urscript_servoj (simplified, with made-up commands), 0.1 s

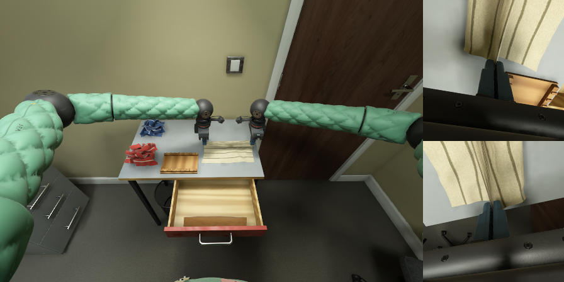R joints 75 45 -96 101 76 -76 -32, 761 -213 861, 0 0 -100, 100 0 0, 2. L joints 80 29 -101 97 78 -75 -19, 762 34 862, 0 0 -100, -100 -1 0, 2. Torso joints 758. Base. Head 0 46. Camera 146 -2 1517, 69 0 -72, 0 -100 0
right: servoj([1.3168, 0.7930, -1.6678, 1.7671, 1.3229, -1.3307, -0.5563])
right: rq_move(249)
left: servoj([1.3945, 0.5096, -1.7710, 1.6890, 1.3639, -1.3005, -0.3403])
left: rq_move(250)
set_torso([0.758])
set_base([0.000, 0.000, 0.0000])
set_head([-0.0005, 0.8003])

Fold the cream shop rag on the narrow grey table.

right: servoj([1.3042, 0.8046, -1.6719, 1.7946, 1.3074, -1.3271, -0.5368])
right: rq_move(250)
left: servoj([1.3838, 0.5178, -1.7764, 1.7165, 1.3470, -1.2990, -0.3159])
left: rq_move(255)
set_base([0.000, 0.000, 0.0002])
